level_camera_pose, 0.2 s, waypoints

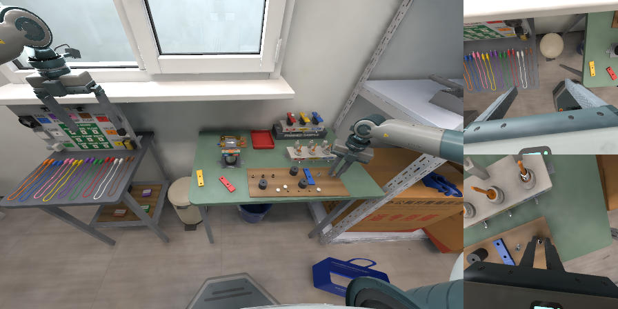R 471 564 441, 0 100 0, 87 0 -49, 22. L -460 302 438, 0 100 0, 99 0 12, 128. Base. Camera 595, 0 71 71, 100 0 0
R618641360500600500587500451022 L385575359500600500599500512128 B500500500

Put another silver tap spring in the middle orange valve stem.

hold
